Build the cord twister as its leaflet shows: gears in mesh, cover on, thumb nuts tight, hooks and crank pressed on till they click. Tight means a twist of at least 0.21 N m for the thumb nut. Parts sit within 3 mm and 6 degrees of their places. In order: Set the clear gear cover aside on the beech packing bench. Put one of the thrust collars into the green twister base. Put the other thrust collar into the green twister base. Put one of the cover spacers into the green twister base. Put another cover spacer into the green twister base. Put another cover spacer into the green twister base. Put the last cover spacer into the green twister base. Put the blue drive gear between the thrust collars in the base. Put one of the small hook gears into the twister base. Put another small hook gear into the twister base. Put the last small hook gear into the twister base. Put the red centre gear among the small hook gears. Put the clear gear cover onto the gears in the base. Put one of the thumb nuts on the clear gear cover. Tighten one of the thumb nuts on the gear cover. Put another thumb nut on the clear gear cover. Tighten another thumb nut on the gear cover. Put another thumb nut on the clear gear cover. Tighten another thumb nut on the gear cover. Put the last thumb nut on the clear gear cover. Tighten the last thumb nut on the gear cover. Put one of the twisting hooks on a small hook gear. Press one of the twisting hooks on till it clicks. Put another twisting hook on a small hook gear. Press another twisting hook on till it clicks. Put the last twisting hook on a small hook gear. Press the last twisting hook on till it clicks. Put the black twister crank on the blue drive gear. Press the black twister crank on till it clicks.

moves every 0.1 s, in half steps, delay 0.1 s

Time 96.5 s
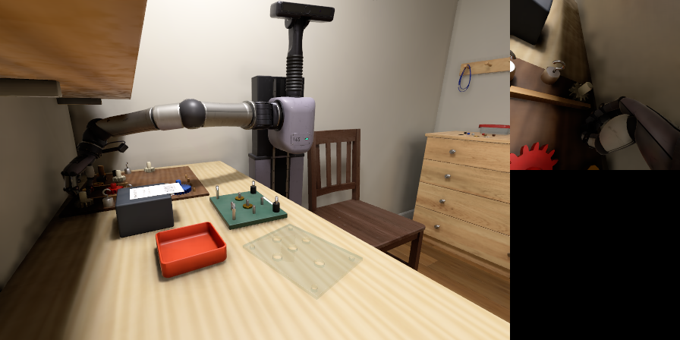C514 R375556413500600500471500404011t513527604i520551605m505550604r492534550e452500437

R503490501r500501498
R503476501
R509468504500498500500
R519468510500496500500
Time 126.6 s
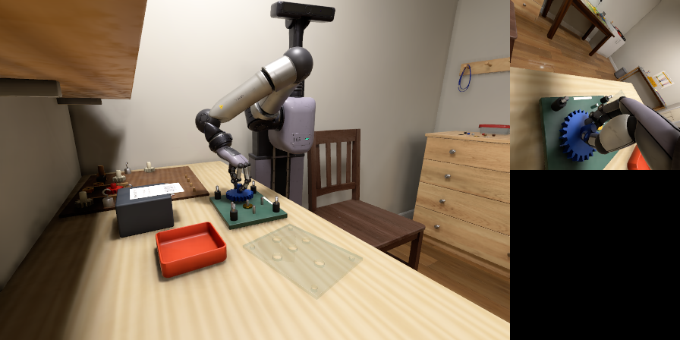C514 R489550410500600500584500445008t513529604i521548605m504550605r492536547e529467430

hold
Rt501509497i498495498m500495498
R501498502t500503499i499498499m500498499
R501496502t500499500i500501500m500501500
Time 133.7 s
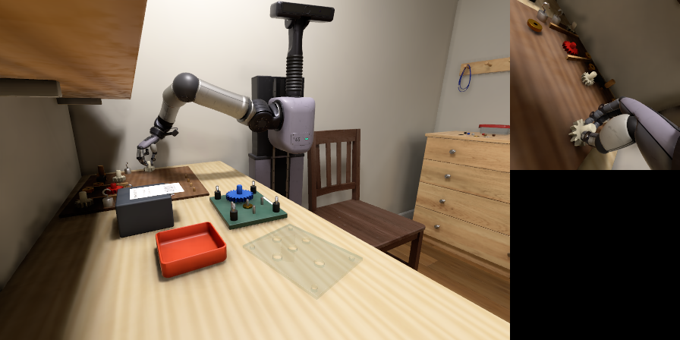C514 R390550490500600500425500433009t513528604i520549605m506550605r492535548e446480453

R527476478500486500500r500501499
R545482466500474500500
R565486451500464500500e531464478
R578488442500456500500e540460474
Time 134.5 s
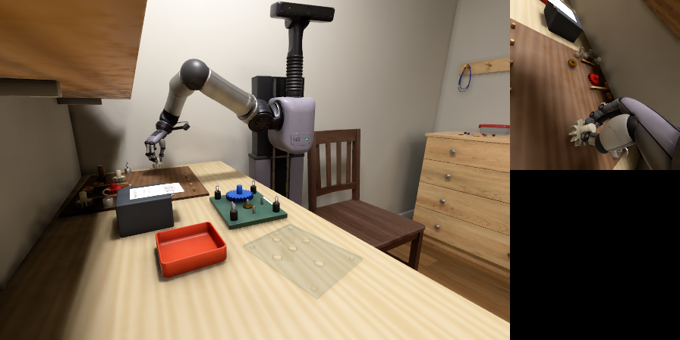C514 R406544477499600500450500413009t513528604i520549605m506550605r492536547e456470446

R586490433499450498500
R586490433499450498500
R585490434500450500500
R585488434500450500500
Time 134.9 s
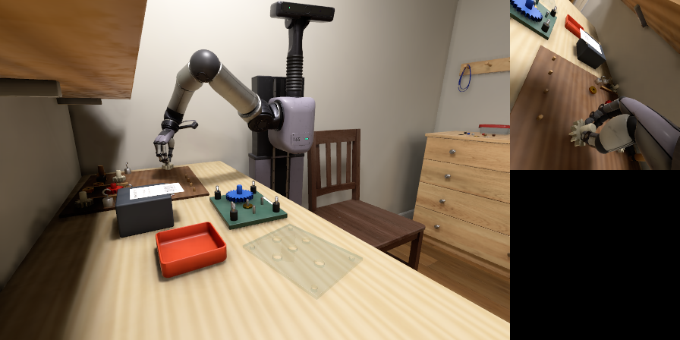C514 R419543466500600500476500403009t513528604i520549605m506550605r492536547e465465440

R585488434500450500500
R584488432500450500500
R584490432499452498500
R585490434499452498500t500510497
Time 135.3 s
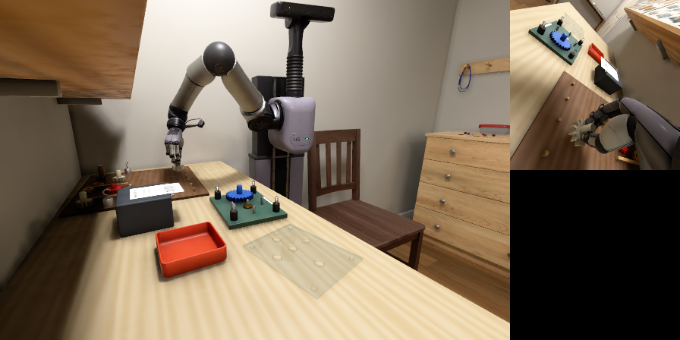C514 R433541455499600500504500400009t513528604i520549605m506550605r492536547e477462435

R585490434499452498500
R585488434500450500500
R587488434502450499500
R587488434500450500500
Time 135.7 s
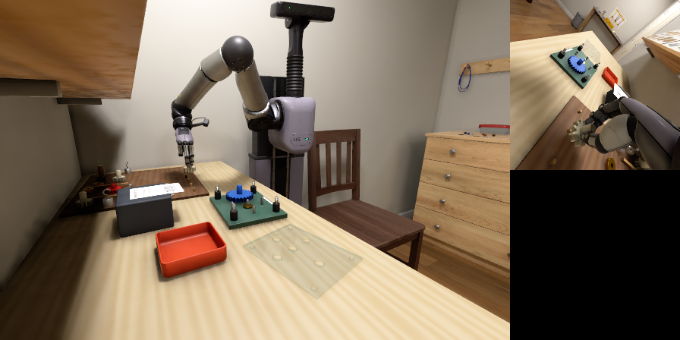C514 R446539444500600500531500405009t513528604i520549605m506550605r492536547e490460432

R590490435499452498500
R589490433499452498500
R589488433500452500500
R590488435500450500500
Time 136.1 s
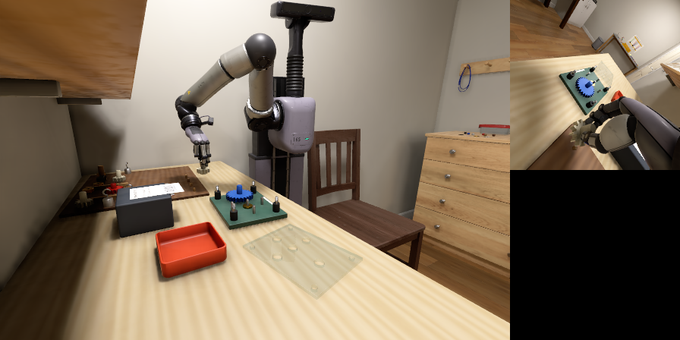C514 R461538433500600500556500417009t513528604i520549605m506550605r492536547e506459431

R590488435500450500500
R588490436499450498500
R588490436499452498500
R588490436499452498500
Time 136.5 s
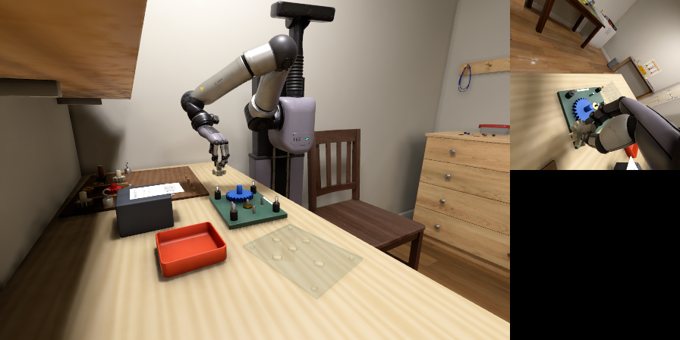C514 R475536422500600500577500437009t513528604i520549605m506550605r492536547e520459433

R589488438500452500500e554498528
R590488440500452500500e536484533
R589490438500452500500e517472536
R587490439499452498500e502468533
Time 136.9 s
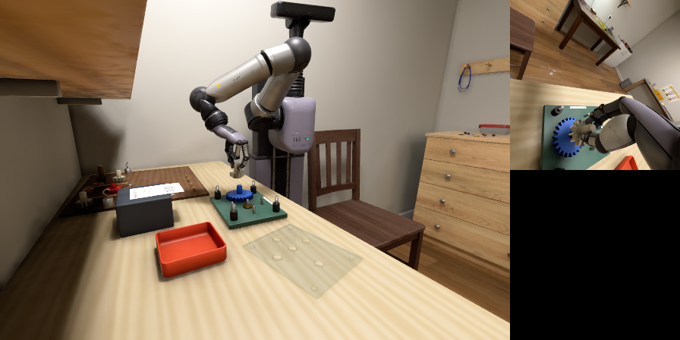C514 R489535411500600501592501460009t513528604i520549605m506550605r492536547e530459437

R578504446497458499500e494478519
R563528457497466499500e495500498
R542544473497478499500
R522546486
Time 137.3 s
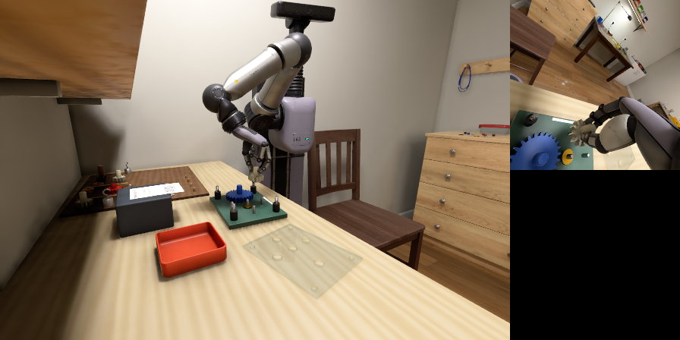C514 R502535402500600500599500484009t513528604i520549605m506550605r492536547e530456440

R509534495500494500500
R504522500
hold
R503504501
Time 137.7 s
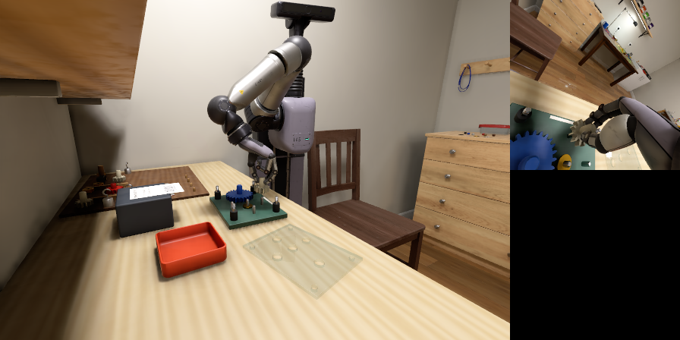C514 R505542400500600500599500489009t513528604i520549605m506550605r492536547e530459437

R503502501
hold
hold
hold
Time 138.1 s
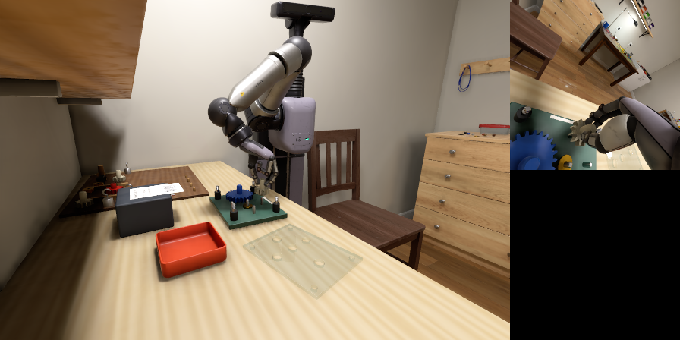C514 R505543400500600500599500490009t513528604i520549605m506550605r492536547e530459437

R501502502498504501500
R500504500498506501500
R499508498
R498508496500504500500
R497508499
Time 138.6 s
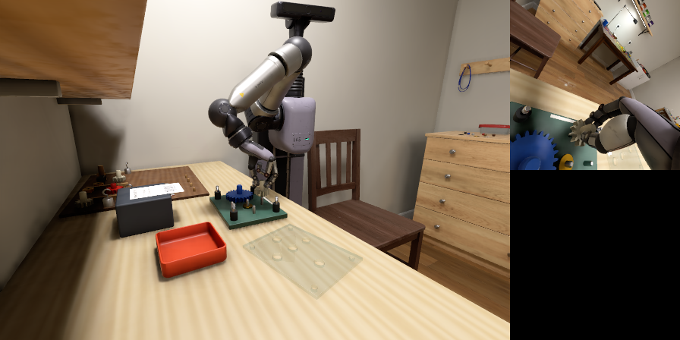C514 R505544400500600500599500487009t513528604i520549605m506550605r492536547e530459437

R497504504
R502502508
R505500509
R507502505
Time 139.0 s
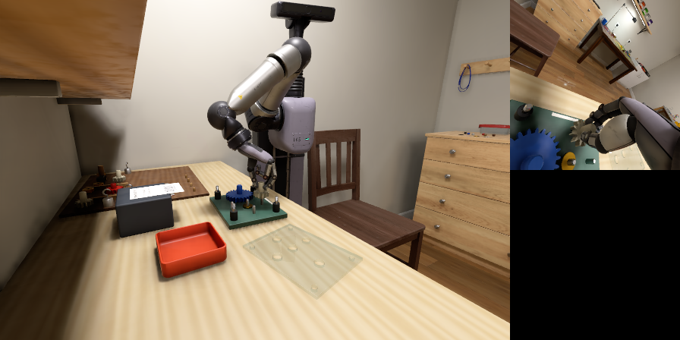C514 R504545400500600500599500486009t513528604i520549605m506550605r492536547e529460436

R509504500
R505512497
R502520499
R498526501
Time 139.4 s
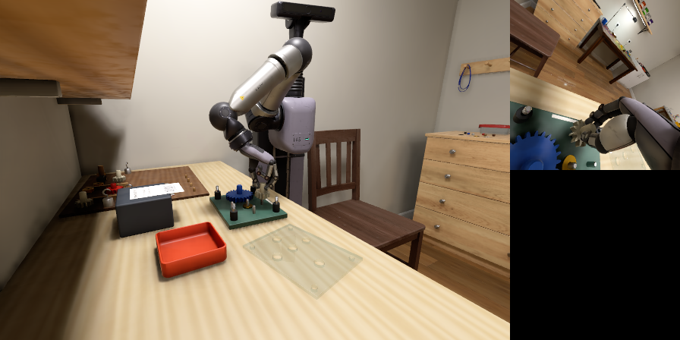C514 R505546400500600500599500486009t513528604i520549605m506550605r492536547e530460436

R498524501
R498516501
hold
Rt501511497i499496499m499493497
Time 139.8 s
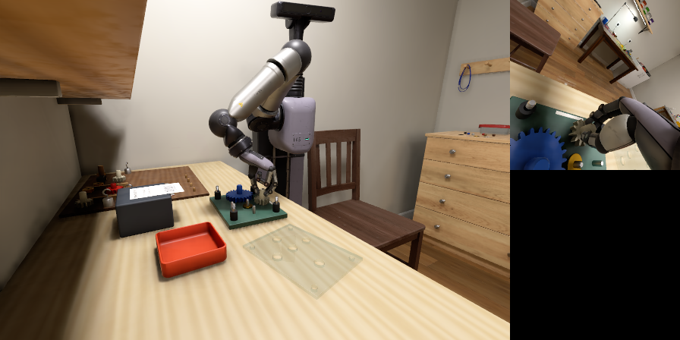C514 R505550400500600500599500486009t513528604i520549605m506550605r492536547e529462434

R501500502
hold
hold
hold
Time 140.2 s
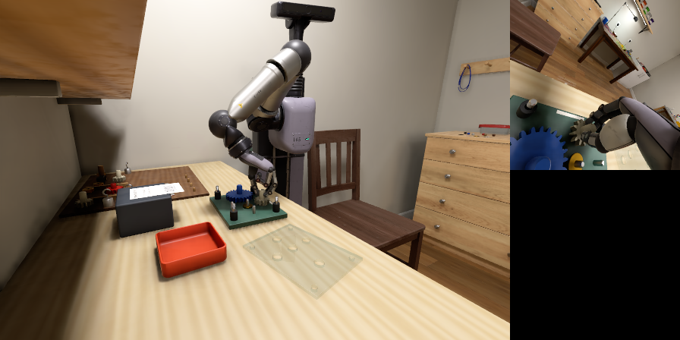C514 R505550400500600500599500486009t513528604i520549605m505550605r492536547e529462434

R501498502t501508498i500497499m500495498
Rt500503499i500499499m500498499
R501496502t500499500i500501500m500501500
R501492502t500498500i500502500m500502500
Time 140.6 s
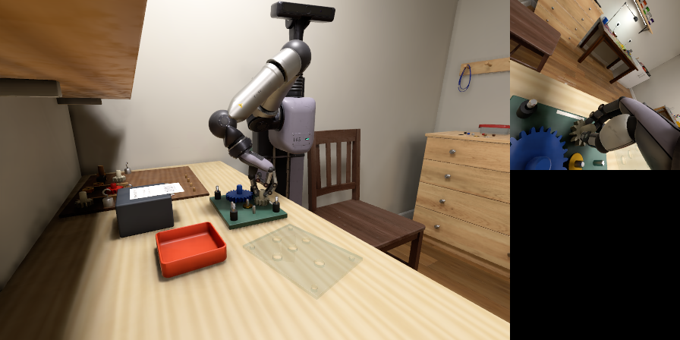C514 R505550400500600500599500486009t513528604i520550605m505550605r492536547e529462434

R501474502t500497500i500503500m500503500
R497456504500502500500t500500499i500501500m500500499
R482438510500510500500t500496500i500505500m500505500r500500501
R466432516500520500500t500494500i500507500m500507500r500499504
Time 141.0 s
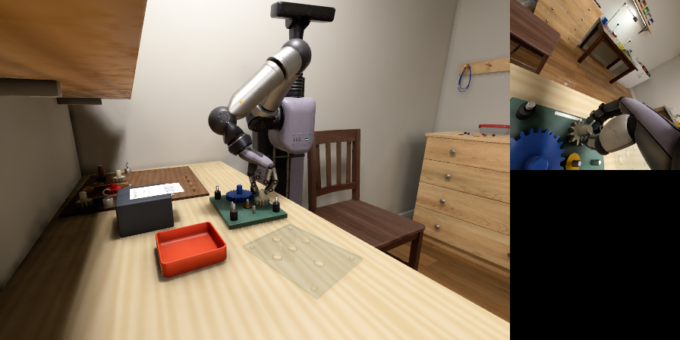C514 R504547400500600500599500486014t513525604i520552605m505552605r492536547e529460435

R441448525500532500500r500498505
R425472534500542500500r500498505
R415492540500546500500r500499504
R411500542500550500500r500500503
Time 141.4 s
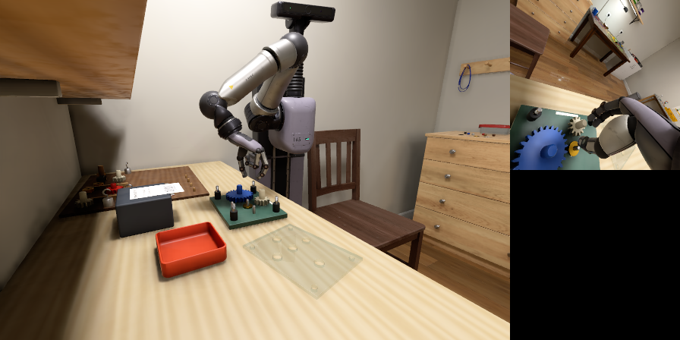C514 R496538403500600500596500471026t513520604i520559605m505559605r492534552e526456439

R409502543500550500500
R408502543500550500500
R408504543500550500500
R408504545501550502500
